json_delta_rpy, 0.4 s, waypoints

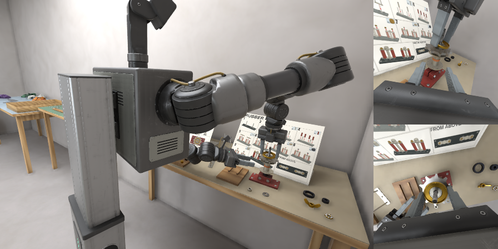R 575 -243 150, 14 3 -99, 21 -98 0, 56. L 517 -184 101, 72 -67 -17, -68 -73 0, 50. Base. Camera -235 -571 488, 64 72 -27, 76 -65 5

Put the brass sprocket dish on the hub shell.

{"right": {"position": {"x": 2.9, "y": 0.3, "z": -2.5}, "rotation": {"roll": -0.7, "pitch": 2.8, "yaw": 0.0}, "grip": 0.42}, "left": {"position": {"x": -0.3, "y": 0.0, "z": -0.2}, "rotation": {"roll": 0.0, "pitch": 0.0, "yaw": -0.1}}}
